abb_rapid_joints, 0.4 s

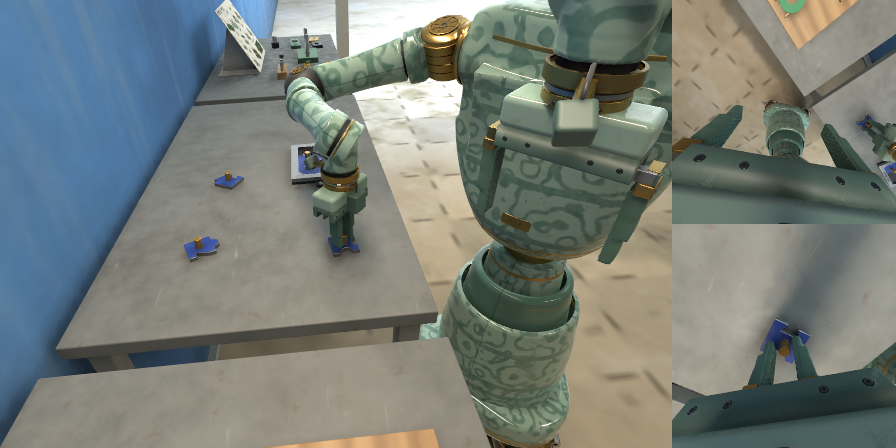R joints 77 54 -76 122 -142 112 110, 428 -226 27, 0 1 -100, -99 -15 0, 24. L joints 128 30 -95 92 154 -120 104, 501 131 277, 0 0 -100, 0 -100 0, 110. Torso joints 253. Base. Camera 864 218 516, -55 -59 -59, -71 71 -4
T_ROB_R: MoveAbsJ [76.8,54.0,-75.8,121.6,-141.9,112.2,110.3], vmax, fine, tool0;
T_ROB_R: g_MoveTo 24.2;
T_ROB_L: MoveAbsJ [128.1,29.8,-95.2,92.0,154.5,-120.3,103.8], vmax, fine, tool0;
T_ROB_L: g_MoveTo 110.0;
Set_torso [253.4];
Set_base [0.0,0.0,0.0];

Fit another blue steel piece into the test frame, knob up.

T_ROB_R: MoveAbsJ [77.7,54.1,-75.7,121.7,-141.4,113.0,109.8], vmax, fine, tool0;
T_ROB_R: g_MoveTo 0.2;
T_ROB_L: MoveAbsJ [128.1,29.8,-95.2,92.1,154.5,-120.2,103.8], vmax, fine, tool0;
